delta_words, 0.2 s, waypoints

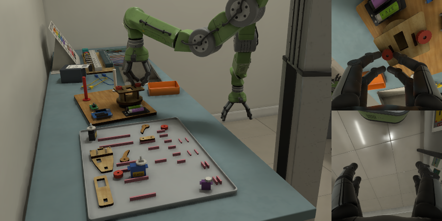R 362 713 1721, 0 100 0, -100 0 -6, 126, tips 18 -74 147, 18 74 147, -18 74 147, -18 -74 147. L -124 388 1356, 0 100 9, -99 -1 11, 24, tips 19 20 147, 18 -19 147, -18 -9 143, -18 8 143. Base. Camera 1314, -1 36 93, 100 3 0

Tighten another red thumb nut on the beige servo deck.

R up 1 near 1 tipaway 0t500500500i500500500m500500500r500500500 L left 5 up 11 ccw 20 open 11t500506500i500494500m500488502r500513502 B499500500
